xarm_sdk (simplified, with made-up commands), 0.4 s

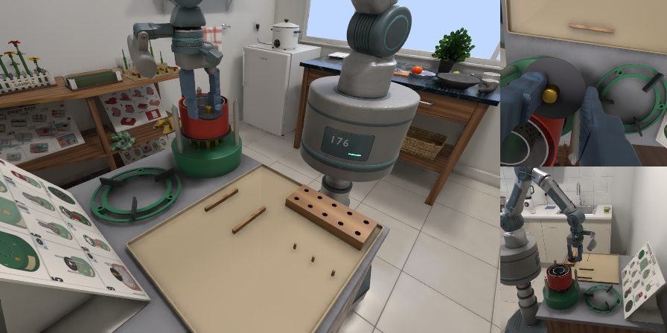R 459 -338 221, 1 0 -100, 89 -46 1, 42. Base. Camera 917 19 454, -75 -35 -56, -43 90 2
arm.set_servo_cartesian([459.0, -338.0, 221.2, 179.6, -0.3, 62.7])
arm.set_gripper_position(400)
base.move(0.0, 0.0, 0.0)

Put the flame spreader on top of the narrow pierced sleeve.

arm.set_servo_cartesian([386.2, -401.3, 254.1, 180.0, 0.1, 62.6])
arm.set_gripper_position(326)
base.move(0.0, -0.1, 0.0)
